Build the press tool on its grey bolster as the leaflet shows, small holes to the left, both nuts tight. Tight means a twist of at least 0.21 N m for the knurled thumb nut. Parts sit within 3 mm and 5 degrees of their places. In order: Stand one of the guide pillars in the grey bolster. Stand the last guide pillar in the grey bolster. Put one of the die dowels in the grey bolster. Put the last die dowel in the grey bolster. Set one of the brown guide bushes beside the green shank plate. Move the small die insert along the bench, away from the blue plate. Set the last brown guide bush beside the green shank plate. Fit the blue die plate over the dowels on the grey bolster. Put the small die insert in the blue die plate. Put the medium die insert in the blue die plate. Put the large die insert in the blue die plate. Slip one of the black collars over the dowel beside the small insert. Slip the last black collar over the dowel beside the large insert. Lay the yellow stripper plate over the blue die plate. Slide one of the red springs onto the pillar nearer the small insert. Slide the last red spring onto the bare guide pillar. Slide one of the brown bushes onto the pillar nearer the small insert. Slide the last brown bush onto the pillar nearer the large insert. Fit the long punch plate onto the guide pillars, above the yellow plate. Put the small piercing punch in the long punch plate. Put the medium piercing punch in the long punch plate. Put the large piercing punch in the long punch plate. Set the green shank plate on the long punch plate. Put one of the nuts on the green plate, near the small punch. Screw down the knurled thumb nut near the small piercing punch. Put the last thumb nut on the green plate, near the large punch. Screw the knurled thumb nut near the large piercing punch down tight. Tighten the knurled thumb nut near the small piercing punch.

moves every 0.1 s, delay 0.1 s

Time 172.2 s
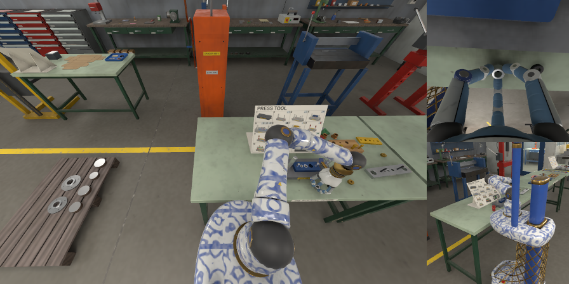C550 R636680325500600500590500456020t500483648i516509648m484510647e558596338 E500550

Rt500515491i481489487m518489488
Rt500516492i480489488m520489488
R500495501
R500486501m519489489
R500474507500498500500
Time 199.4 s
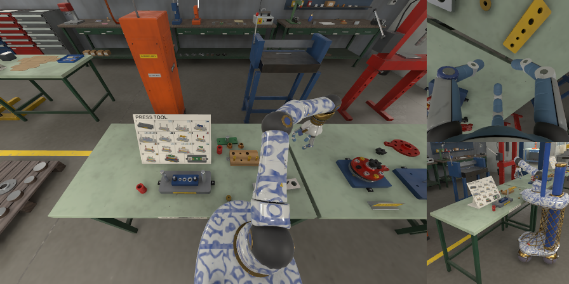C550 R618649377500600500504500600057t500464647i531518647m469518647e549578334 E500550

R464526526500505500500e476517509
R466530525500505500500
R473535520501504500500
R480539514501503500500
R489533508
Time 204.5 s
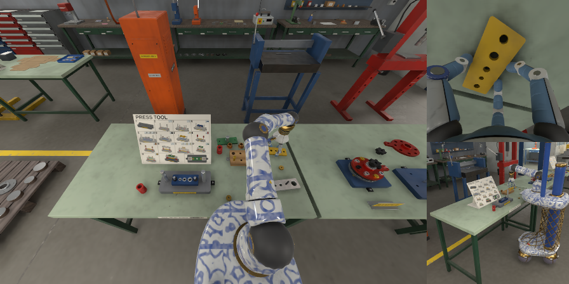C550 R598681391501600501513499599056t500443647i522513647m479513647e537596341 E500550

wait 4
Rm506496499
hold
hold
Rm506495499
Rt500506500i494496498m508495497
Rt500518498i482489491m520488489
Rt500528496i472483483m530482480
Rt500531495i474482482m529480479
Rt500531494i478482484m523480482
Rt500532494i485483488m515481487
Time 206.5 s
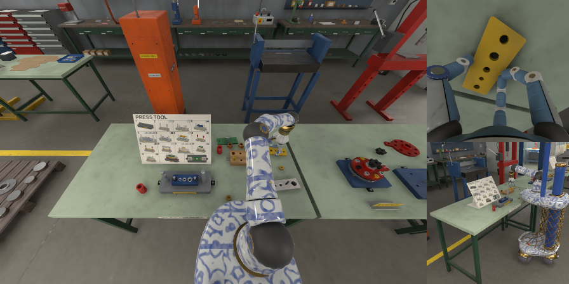C550 R598681391500600500513500599037t500446646i508511642m496511642e537596341 E500550

R498476499500499500500
R493464497500496500500e490481496
R487456494499491500500i486481487m513479486e484476494
R479463490499486500500
R474475487499482500500
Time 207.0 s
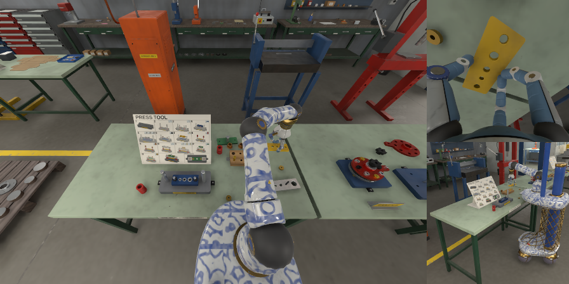C550 R594666389501600501504499600037t500446646i507511642m496511642e533588339 E500550

R471485487499481500500
R470489487499480500500
R470492486499480501500i487480487m512478486
R471492486498480501500e476486488
R471492486498480500500
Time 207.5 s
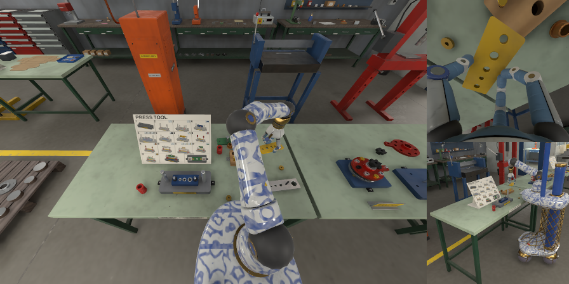C550 R580661383500600501472499596037t500446646i507511642m496511642e519575333 E500550

R470492487499481500500
R470491486499481500500
R471491486499480500500
R471492486498480500500e482486483
R471492486498480500500i488480487m511478486e482487482
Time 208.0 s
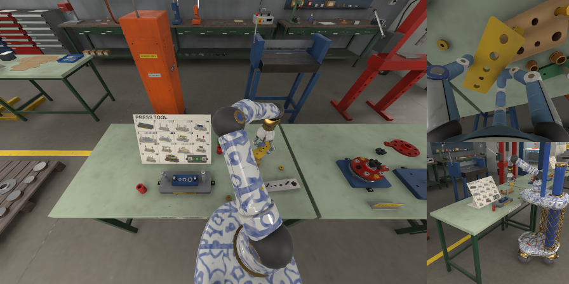C550 R563657375500600500437500578037t500446646i507511642m496511642e508566324 E500550

R471491487499481500500e484486481
R471491487499481500500
R471492486499481500500
R471492486499480501500i489479487m510478487
R471492486499480501500
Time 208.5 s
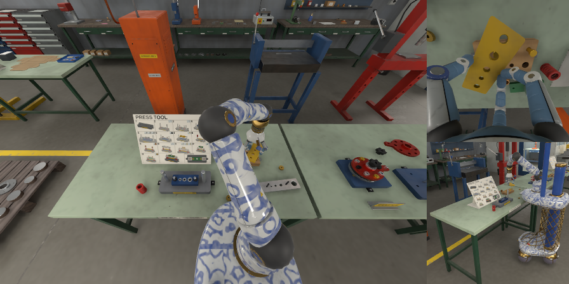C550 R548653368500600499414501550037t500445646i507511642m496510642e499558313 E500550

R471492487499480500500e489488478
R470492487499480500500e488490478
R471492486499481500500i490479487m509478487
R471491486499481500500
R471491486499480500500
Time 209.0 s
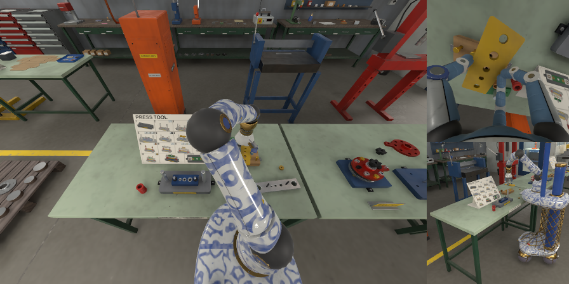C550 R532650360500600499401500516036t500445646i507510642m496510642e494550301 E500550

R471492486499480500500i490479488m508478488
R472492487499481500500e497490479
R471492487499481501500e497491479
R471492486499480501500
R471492486500480500500i484485485m517483483
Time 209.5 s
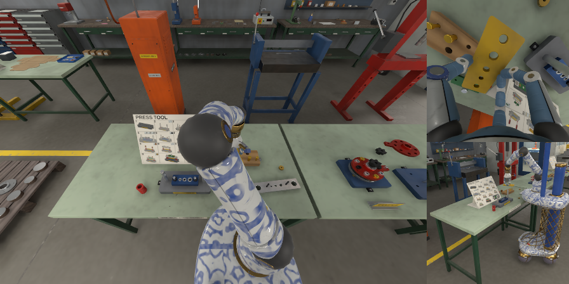C550 R517646353500600498402499480036t500445646i507510642m496510642e493544289 E500550

R471492487500481500500
R471492487499481500500
R472492486499480500500e502494483
R471492486500480501500e502494483
R471492486500481501500
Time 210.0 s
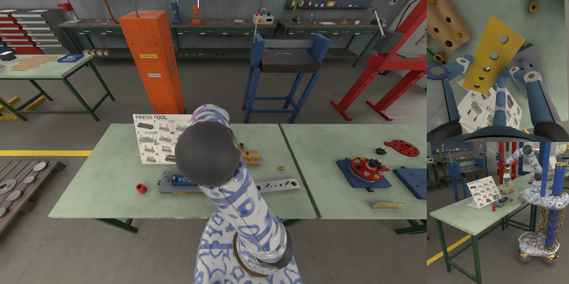C550 R502643346501600497416499446037t500446646i507511642m496511642e495539279 E500550

R471491487500481501500
R471492487499480501500
R471492487499480500500
R471492487500481500500
R471491486500481501500e502498489
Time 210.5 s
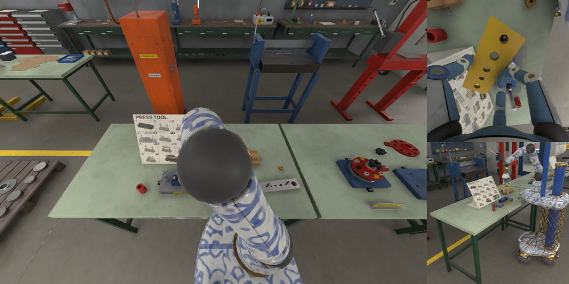C550 R486640339501600497440498420037t500446646i507511642m496511642e497537272 E500550

R472492486500480501500
R472492487500480501500
R471492487500481501500
R471494487500481501500
R473497487500482501500
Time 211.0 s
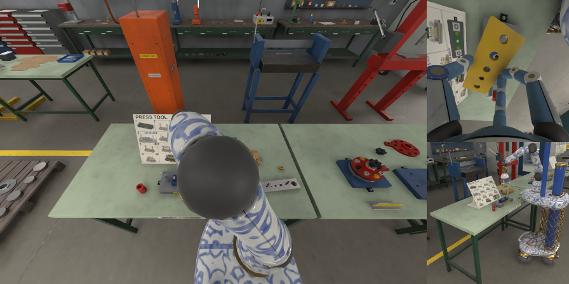C550 R470636332500600497473497404037t500446646i507511642m496511642e498535268 E500550

R484498492500488501500
R495498497
hold
hold
R490515496500494500500e486507500
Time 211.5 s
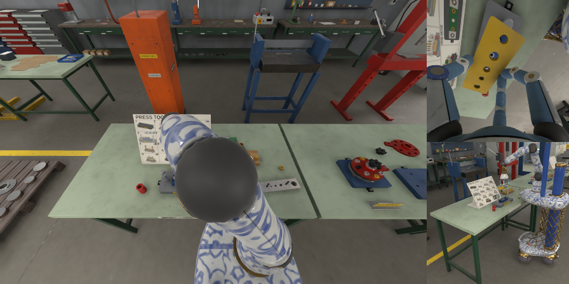C550 R465636329500600496487496401037t500446646i507511642m497511642e497536267 E500550

R482533492500488500500e475514503
R484543493501490500500e474516506
R494543497501495500500e478516510
R500535499e486512512
R501524500e495506512
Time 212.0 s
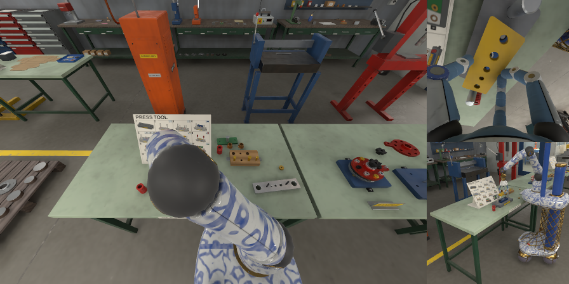C550 R459655327501600496500496400037t500446646i507511642m497511642e487542270 E500550

R501511500
hold
hold
Ri483483485m516481484
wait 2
R499500498500500501500
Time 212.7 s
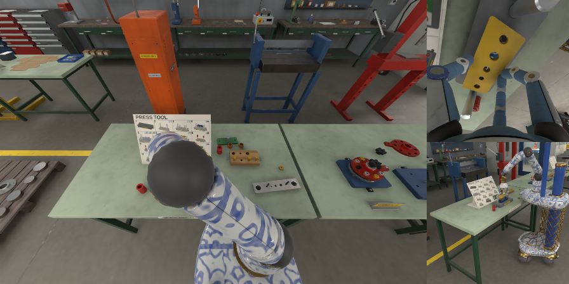C550 R459660327501600496499496400037t500446646i507511642m497511642e485544273 E500550

R499502497499501502500
R499504498
R500505499e501501505
R500506500e501501507
R501507500e500502507
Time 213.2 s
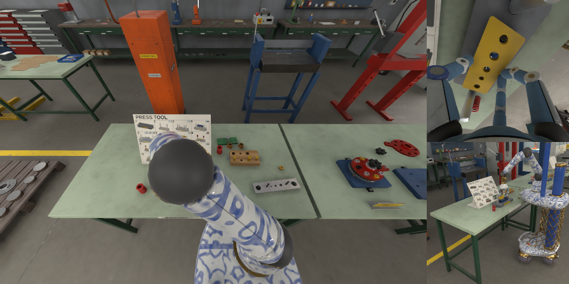C550 R459662326499600495499495400037t500446646i507511642m497511642e485544275 E500550

R501508500e499503507
R500509500e499503507
R500505500e500502505
hold
hold
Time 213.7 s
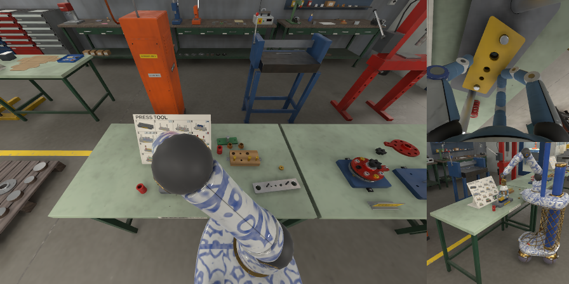C550 R459667326499600495499495400037t500446646i507511642m497511642e485546278 E500550

Rt500506500i497496495m502495496
Rt500484499i507504499m493504499
Rt500480497
Rt500477495i507504499m493504499
R501501499t500491499i511504502m490503501
Rt500502503i515504504m486503504
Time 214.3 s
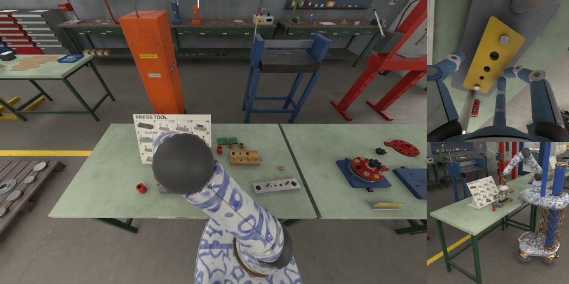C550 R459667326499600495499495400057t500427644i513514641m491514641e485546278 E500550

Rt500508504i513503505m483503505
R500500500m487502504
Rt500504501i504500502m492501502
Rt500502500
hold
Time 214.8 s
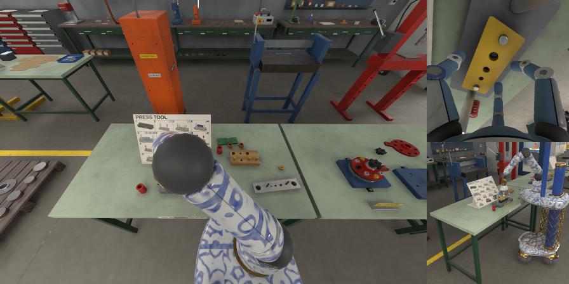C550 R459667326499600495499495400074t500431646i528518646m472517646e485546278 E500550

hold
R500490500t500513500i498498500m501499500
R498478500t500519500
R492465499500502500500t500519500
R483458499500505499500t500513500
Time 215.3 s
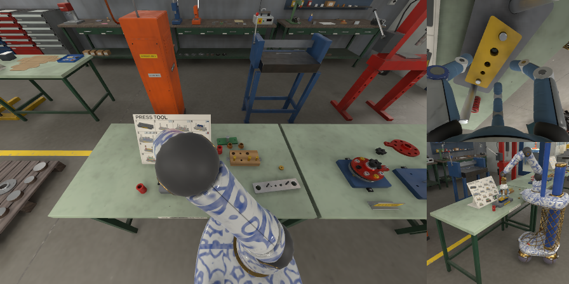C550 R458661326499600495498495400063t500446647i528516646m472516646e487544277 E500550

R469461499500510499500t500512500e498498485
R456472498501514499500t500512500
R447484497501517499500t500512500
R445493497501518499500t500502499i496498499m504497499
R443497497501518499500t500509497i485492495m515491495e467527495
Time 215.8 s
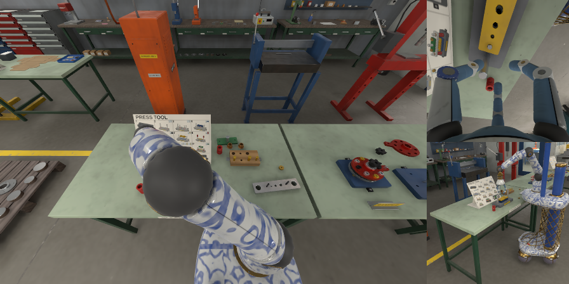C550 R438646325500600497475497403050t500465647i527515646m472516646e485544270 E500550

R443499497502518500500t500503500i500501500m500500501e467531496
R444504497502517500500t500509499i493496498m506497498e469533500
R448512497501516501500t500499502i508505503m492505503e470536504
R458526498501513501500i506503502
R469538499501510501500t500497501
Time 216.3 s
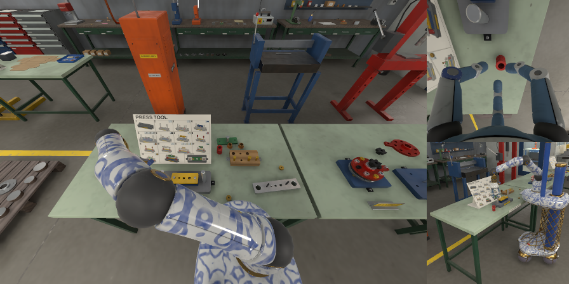C550 R410649323501600499447500415039t500470646i522513645m477513645e467561270 E500550

R483536500501506501500
R493528501
R499515500
R500505500
hold
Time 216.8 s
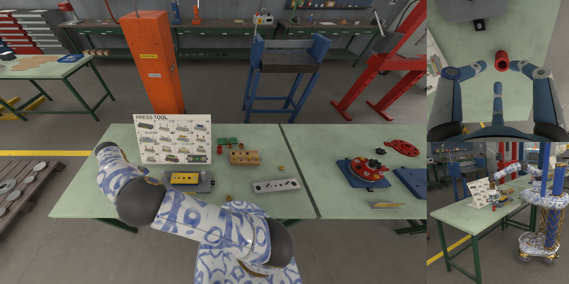C550 R403662323501600500441501419047t500469646i527516647m473516647e460573272 E500550

hold
R500503496
R499508492
R499515493
R500520497
R500519499
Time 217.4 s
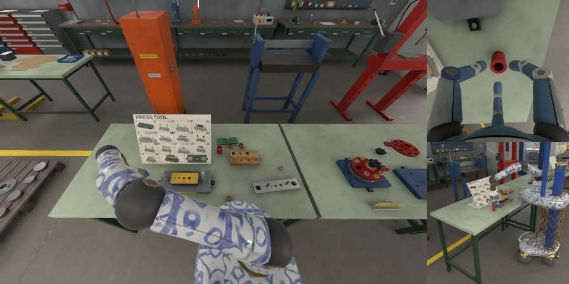C550 R403666321500600500441500419047t500469646i527516647m473516647e460573271 E500550

R500513500
R501506500e498504498
hold
hold
hold
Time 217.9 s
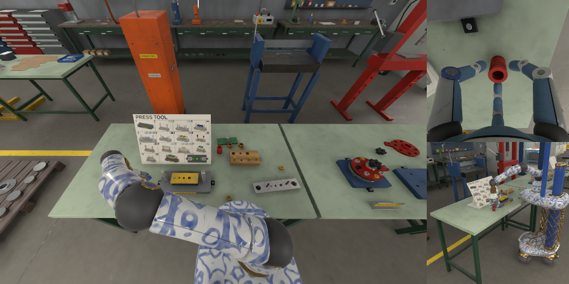C550 R403672321500600500441500419047t500469646i527516647m473516647e459576271 E500550

Rt500503500i497498500m503498500
Rt500508500i492496500m508496500
Rt500512500i489494500m511494500
Rt500502500i496498499m504498499
Rt500509496i488493494m513492494
Rt500518491i478487486m523486486
